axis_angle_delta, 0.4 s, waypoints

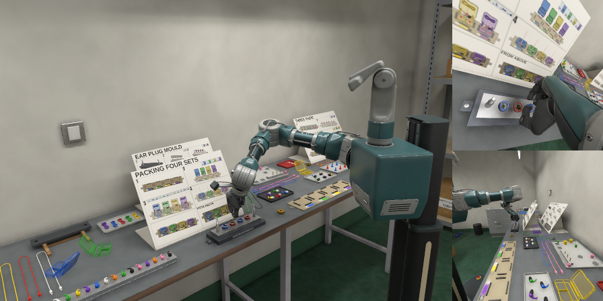R 516 -176 73, 1 0 -100, 23 -97 1, 7, tips 18 31 107, 18 62 108, 6 43 74, -10 40 66, -22 39 60. Base. Camera 542 991 668, -1 -96 -27, -100 2 -5

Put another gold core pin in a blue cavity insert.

position: -0.2 0.2 1.8; rotation: -0.10 0.96 -0.25 0.1; gripper: 0.7; thumb: 0.0 0.0 0.0; index: 0.1 0.0 0.0; middle: 0.0 0.0 0.0; ring: 0.0 0.1 0.0; little: 0.0 0.0 0.0
base: 0.0 0.0 0.0
